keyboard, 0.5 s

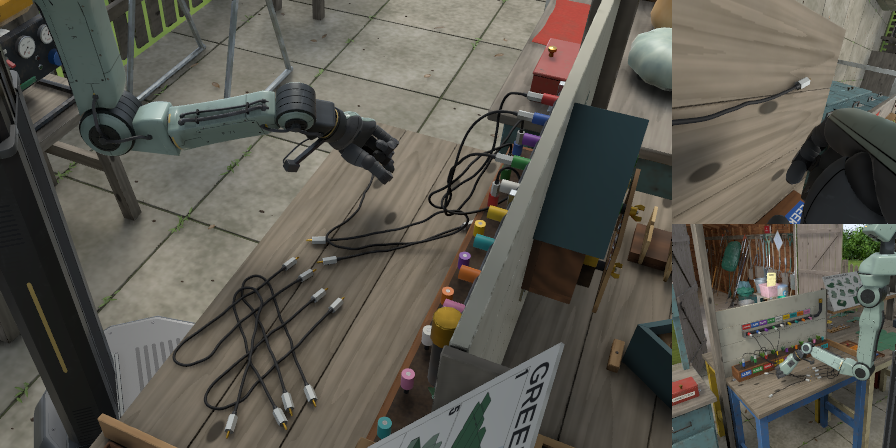R 116 887 1110, 79 52 -32, 13 37 92, 21, tips 23 28 129, 22 84 130, 8 52 90, -13 48 80. Base. Camera 980, 0 68 74, 100 0 0

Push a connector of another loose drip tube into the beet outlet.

> a5 f5 s7 j1
